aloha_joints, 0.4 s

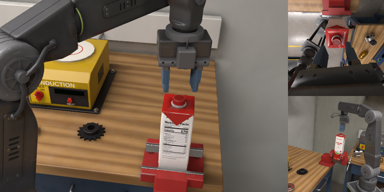R joints -10 6 82 0 91 134, 384 20 338, 0 0 -100, 83 -56 0, 47. Camera -29 -396 699, 51 65 -56, 80 -60 2
[-0.177, 0.107, 1.440, 0.000, 1.595, 2.340, 0.50]

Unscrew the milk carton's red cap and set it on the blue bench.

[-0.179, 0.103, 1.456, -0.004, 1.579, 2.455, 0.50]
